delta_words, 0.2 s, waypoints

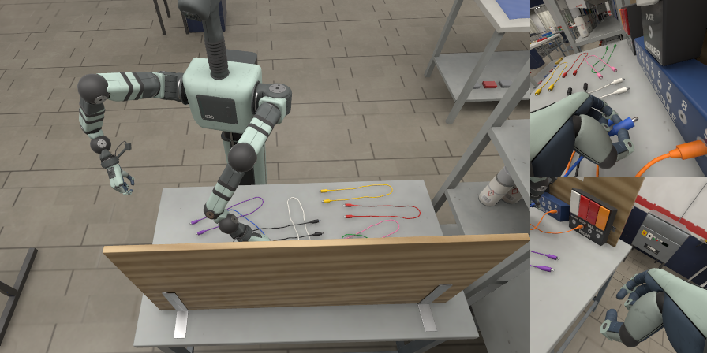R -545 1094 749, 42 91 1, 3 0 -100, 10, tips 14 24 91, 15 55 92, 5 37 63, -9 34 56. L -33 1195 498, 16 84 -52, -95 -2 -32, 2, tips 14 -29 90, 15 -49 91, 5 -38 53, -9 -36 47. Base. Camera 1247, -2 81 59, 100 3 0

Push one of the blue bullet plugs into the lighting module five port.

R away 1 tipaway 0 open 1t500499500i500500499m501500500r500500500 L left 23 up 80 away 15 tipnear 13 cw 28 tipleft 3 close 2t502482489i504517489m500500500r500499500 B500500500
